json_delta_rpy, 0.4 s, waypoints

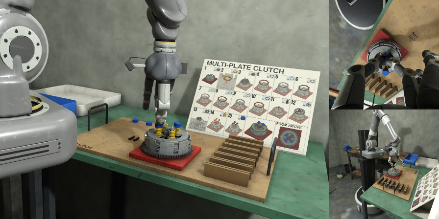R 467 51 131, 0 0 -100, 55 84 0, 0, tips 0 -13 176, 30 106 170, 0 10 178, -30 106 171. Camera -69 -545 360, 66 71 -25, 74 -66 7

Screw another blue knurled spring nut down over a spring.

{"arm": {"position": {"x": 0.5, "y": -1.1, "z": -1.2}, "rotation": {"roll": 0.0, "pitch": -0.1, "yaw": -48.5}, "thumb": {"thumb_x": 0.0, "thumb_y": 9.1, "thumb_z": -3.7}, "index": {"index_x": 0.0, "index_y": -10.3, "index_z": 5.6}, "middle": {"middle_x": 0.0, "middle_y": -13.9, "middle_z": -6.5}, "ring": {"ring_x": 0.0, "ring_y": -8.0, "ring_z": 5.0}}}
